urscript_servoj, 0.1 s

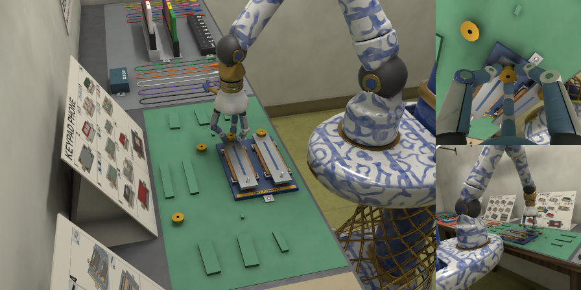R joints 58 28 49 125 -32 42 -169, 409 -102 53, -1 0 -100, -100 -4 1, 21, tips 0 -19 147, 16 10 146, -16 10 146. Torso joints 503. Base. Camera 662 822 768, -18 -77 -62, -97 23 -1
servoj([1.0163, 0.4846, 0.8598, 2.1774, -0.5644, 0.7255, -2.9580])
rq_move(217)
set_thumb([0.000, -0.019, 0.147])
set_index([0.016, 0.010, 0.146])
set_middle([-0.016, 0.010, 0.146])
set_torso([0.503])
set_base([0.000, 0.000, 0.0000])

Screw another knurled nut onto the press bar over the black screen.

servoj([0.9747, 0.4632, 0.8067, 2.1805, -0.5178, 0.7068, -2.5967])
rq_move(243)
set_thumb([0.000, -0.007, 0.141])
set_index([0.001, 0.001, 0.139])
set_middle([-0.002, 0.001, 0.139])
set_base([0.000, 0.000, 0.0001])
